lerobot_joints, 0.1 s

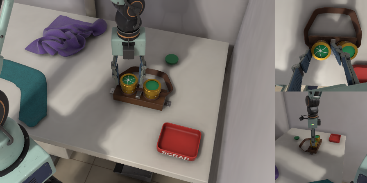R joints -17 35 -21 114 21 35 120, 471 0 87, -1 0 -100, 66 -75 -1, 64. Torso joints 386. Base. Camera -31 -460 816, 50 42 -76, 65 -76 1
{"j1.pos": -16.7, "j2.pos": 34.8, "j3.pos": -20.6, "j4.pos": 114.3, "j5.pos": 21.0, "j6.pos": 34.9, "j7.pos": 120.4, "grip.pos": 46, "t1.pos": 385.7, "forward.pos": 0.0, "left.pos": 0.0, "turn_left.pos": 0.0}

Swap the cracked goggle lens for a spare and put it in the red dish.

{"j1.pos": -22.7, "j2.pos": 36.2, "j3.pos": -27.7, "j4.pos": 114.4, "j5.pos": 27.6, "j6.pos": 36.1, "j7.pos": 141.7, "grip.pos": 46, "t1.pos": 385.7, "forward.pos": -0.2, "left.pos": 0.0, "turn_left.pos": 0.0}
